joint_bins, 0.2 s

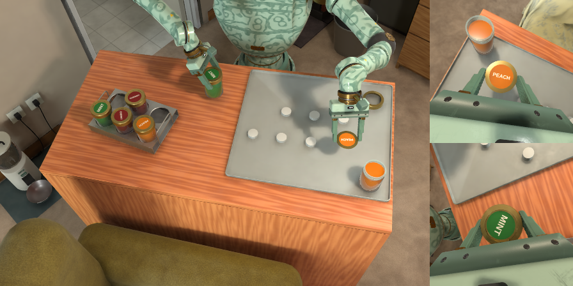R joints 142 37 -127 111 -66 55 -44, 494 -99 113, 7 42 -90, 99 -15 1, 74. L joints 82 48 -47 86 86 -108 -109, 673 380 118, 55 12 -83, 22 -98 0, 66. Torso joints 235. Base. Camera 1493 250 1297, -51 -20 -84, -23 97 -9

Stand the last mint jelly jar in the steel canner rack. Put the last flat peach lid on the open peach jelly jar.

128 128 128 128 128 128 128 147 136 126 132 100 123 133 111 134 128 128 128 128
